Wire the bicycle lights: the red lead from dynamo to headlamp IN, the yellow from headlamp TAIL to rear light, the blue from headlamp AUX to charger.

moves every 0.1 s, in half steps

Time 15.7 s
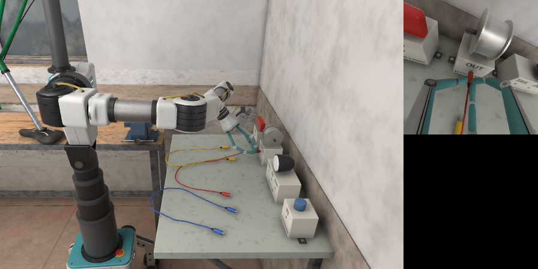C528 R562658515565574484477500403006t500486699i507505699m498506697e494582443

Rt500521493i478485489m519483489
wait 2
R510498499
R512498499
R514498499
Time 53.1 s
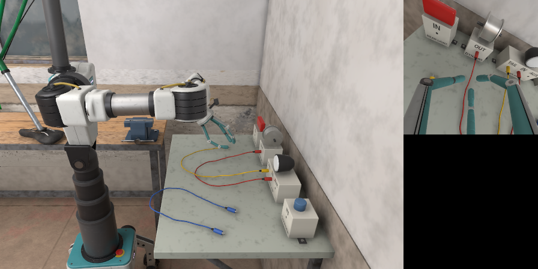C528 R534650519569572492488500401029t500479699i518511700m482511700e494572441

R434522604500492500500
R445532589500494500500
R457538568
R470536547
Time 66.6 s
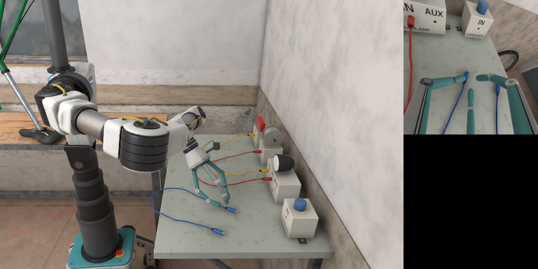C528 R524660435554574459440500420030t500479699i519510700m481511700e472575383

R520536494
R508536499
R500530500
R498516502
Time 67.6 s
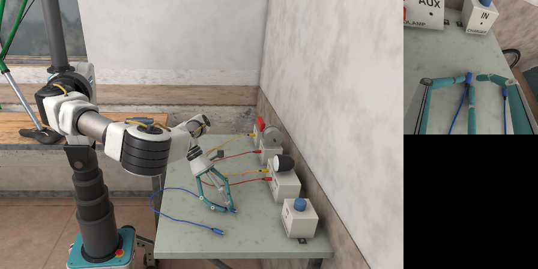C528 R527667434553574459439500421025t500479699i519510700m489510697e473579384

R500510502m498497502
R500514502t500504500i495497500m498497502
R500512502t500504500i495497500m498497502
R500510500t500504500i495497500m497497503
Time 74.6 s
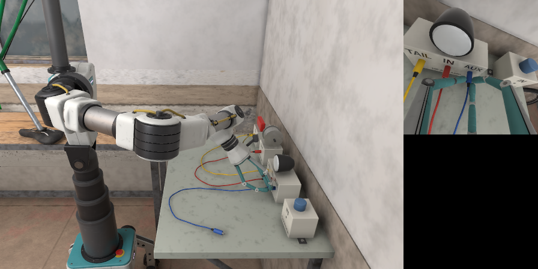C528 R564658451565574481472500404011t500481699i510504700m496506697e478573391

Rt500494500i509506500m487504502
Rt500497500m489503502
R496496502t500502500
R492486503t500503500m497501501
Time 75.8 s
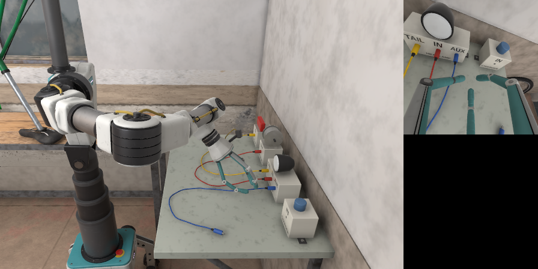C528 R545650440564574477465500406030t500479699i519510700m482511699e467569379

R398508426498522502500
R398510426498522502500
R398512426498522500500
R400514428500522500500
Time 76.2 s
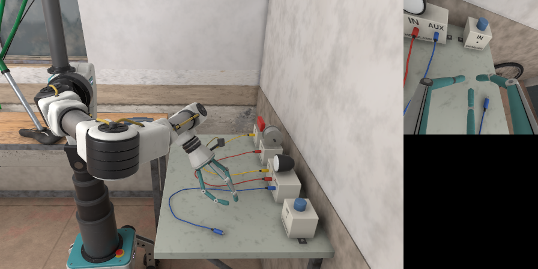C528 R527652427560574469454500411030t500479699i519510700m482511699e457571369

R404516431500520500500
R417520440500516500500
R430522449498512502500e441512461
R447520462
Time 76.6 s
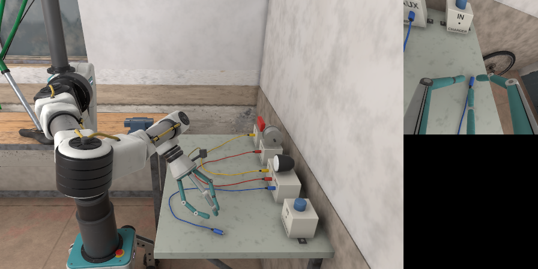C528 R512655415556574463445500416030t500479699i519510700m482511699e446574361

R462516475
R477510488500502500500
R490504495
hold
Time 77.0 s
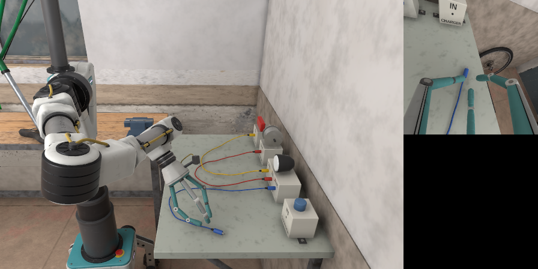C528 R507658411556574462444500417030t500479699i519510700m482511699e442575359

hold
hold
R506500502
R516506499
R530514496500502500500
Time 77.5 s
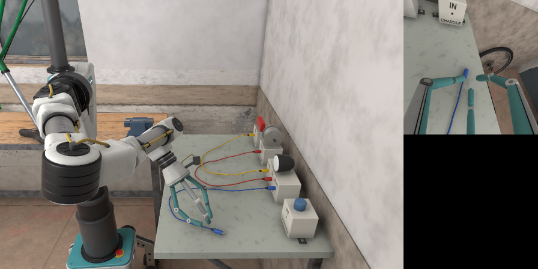C528 R508658411555574462444500417030t500479699i519510700m482511699e442575359

R536520493
R530530496
R520536496
R508536499
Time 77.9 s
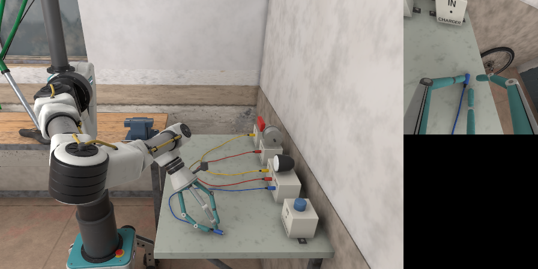C528 R514663410555574461443500418030t500479699i519510700m482511699e445576360

R502530500
hold
R498510500
Rm491501503
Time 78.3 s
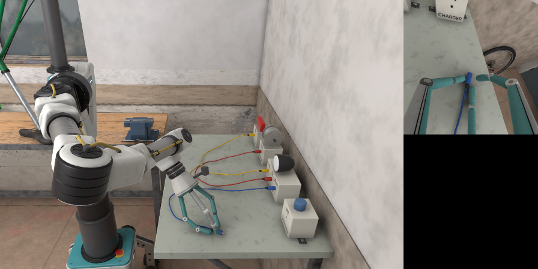C528 R514667410555574461443500418025t500479699i519510700m489510697e446578361

Rm489501503
Rm487501504
Rm485502504
R498506500t500504500i495498500m496498503
R498510500m497498503
R500512500t500504500i495498500m498498503
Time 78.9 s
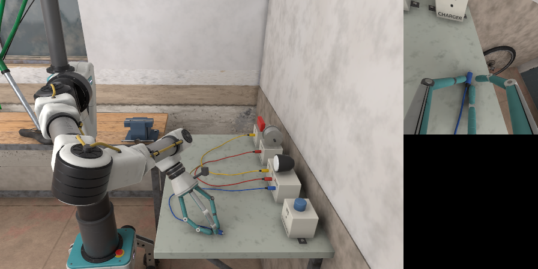C528 R514667410555574461443500418018t500482699i515509700m493508697e446578361

R500510500t500504501i496497500m498497503
R500508500t500504500i496497500m497497503
R500508500t500499500i496497500m492500503
Rt500499499i495498500
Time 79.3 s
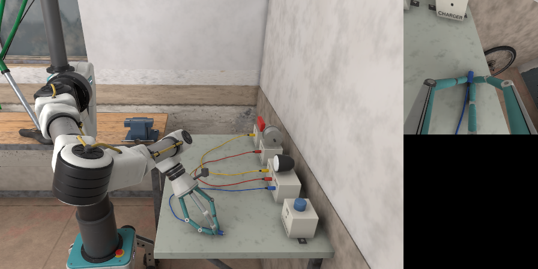C528 R514668410555574462443500418010t500484700i510506700m498506697e446578361

Rt500499500i495498500
Ri499500500m493499503
Rt500507498i491494496m502494499
Rt500515495i482488491m511488495
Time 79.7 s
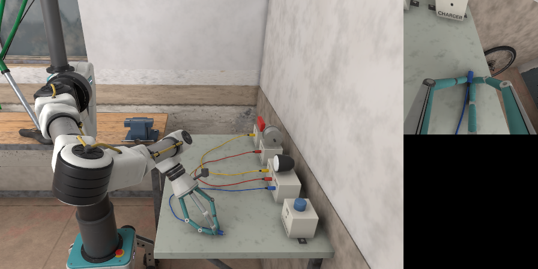C528 R514668410555574462443500418009t500484699i509506700m498506697e446578361

Rt500521492i475485486m518485490
R498500500i476486488
R498486500t500519493i476486488m517486491
R504468500498498500500e489482493
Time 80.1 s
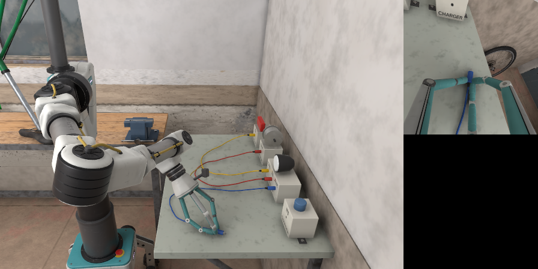C528 R514668410555574462443500418006t500486698i507504699m499505696e446578361

R516448503498494500500t500515495i480488490m513488493
R541444507500488500500t500512496i484490492m510490495
R571454510500480500500
R597468510500472500500i484490493
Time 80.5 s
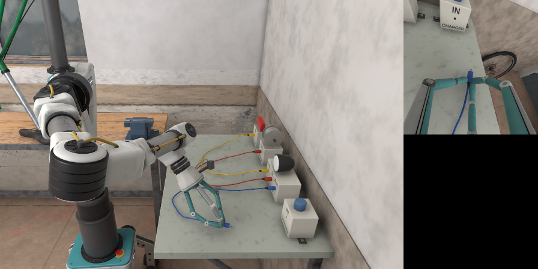C528 R521660410557574465448500415006t500485698i507504699m499505696e445575360

R615480513500464500500
R621488512500462500500
R621492512500462498500t500514495i481489491m513488493e515494509
R611496511500466498500t500517495i479487490m515487492e521490512
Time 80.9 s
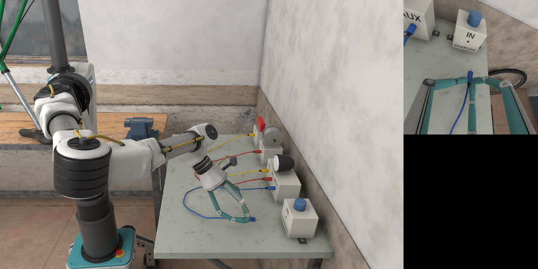C528 R542658413563574477467499406006t500485698i507504699m499505696e447574362

R597496510500474498500t500519494i476486488m517485491
R577496508502482498500
R559496505t500512496i484490493m510490495
R536498503
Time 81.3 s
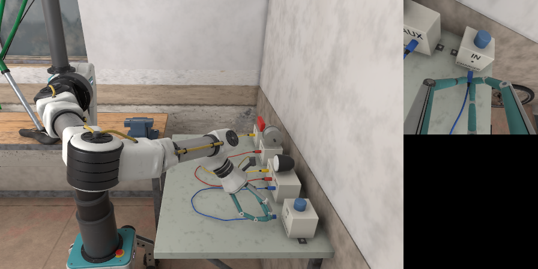C528 R557658415565574486479500402006t500485698i507504699m499505697e452572365

R518498503
Ri484490492
hold
hold
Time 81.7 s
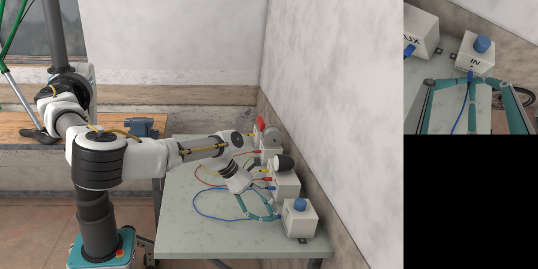C528 R560658415566574486479500402006t500485698i507504699m499505697e453572366

R500496504498506500500
R504496506498512502500
R508496505
R510496503
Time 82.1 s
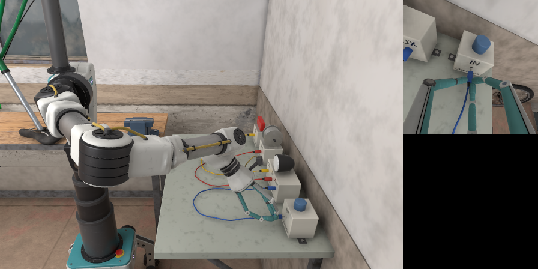C528 R561658415564575482475499403006t500485698i507504699m499505697e456572368

R508496501
R508496501
R508496501
R510496501
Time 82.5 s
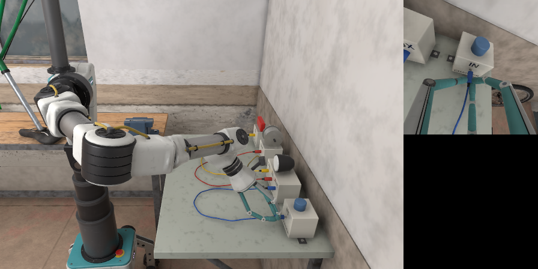C528 R562658415564575482474499403006t500485698i507504699m499505697e457572369

R512496501t500513496i483489492m512488493
R512496501t500515495i481488490m515487492
R512496501t500517494i478487489m517486490
Rt500518494i477486488m518485490
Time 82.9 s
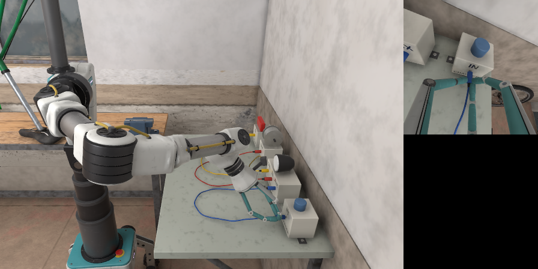C528 R563658415564575482474499403006t500486698i507504699m499506696e457572369

hold
R506496502
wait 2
R508498501
R512498503
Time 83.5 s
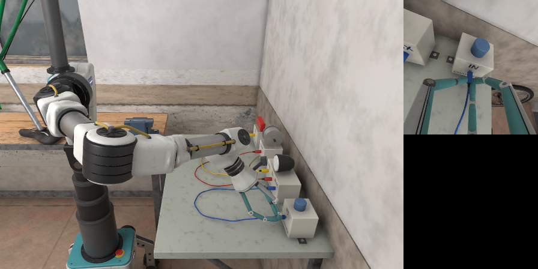C528 R563658415564575482474499403006t500486698i507504699m499506696e458572369

R512498503
hold
hold
R512498501
